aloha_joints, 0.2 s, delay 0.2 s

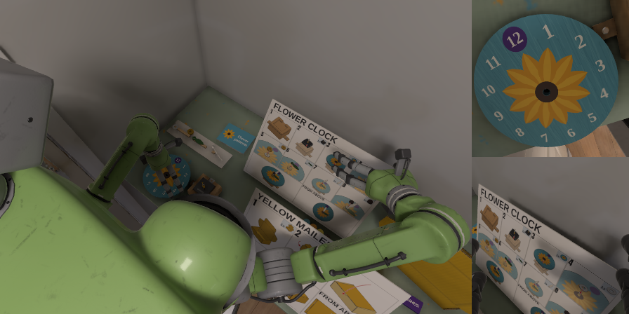R joints 58 -10 62 84 116 -142 98, 460 -418 361, 74 35 -57, 43 -90 0, 126, tips 18 -74 147, 18 74 147, -18 74 147, -18 -74 147. L joints -9 -41 57 89 50 -133 111, 351 149 66, 0 -1 -100, -60 -80 1, 126, tips 18 101 127, 18 -102 129, -18 -103 128, -18 102 128. Torso joints 766. Base. Camera 39 -274 991, 43 21 -88, 40 -92 -2
[-0.162, -0.715, 0.991, 1.558, 0.867, -2.318, 1.941, 1.00, 0.018, 0.101, 0.127, 0.018, -0.102, 0.129, -0.018, -0.103, 0.128, -0.018, 0.102, 0.128, 1.013, -0.178, 1.085, 1.463, 2.024, -2.484, 1.715, 1.00, 0.018, -0.074, 0.147, 0.018, 0.074, 0.147, -0.018, 0.074, 0.147, -0.018, -0.074, 0.147, 0.766, 0.000, 0.000, 0.000]

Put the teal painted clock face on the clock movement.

[-0.160, -0.703, 0.969, 1.551, 0.843, -2.299, 1.912, 1.00, 0.018, 0.101, 0.128, 0.018, -0.102, 0.129, -0.018, -0.102, 0.129, -0.018, 0.102, 0.129, 1.012, -0.178, 1.083, 1.464, 2.023, -2.483, 1.714, 1.00, 0.018, -0.074, 0.147, 0.018, 0.074, 0.147, -0.018, 0.074, 0.147, -0.018, -0.074, 0.147, 0.766, 0.000, 0.000, 0.000]
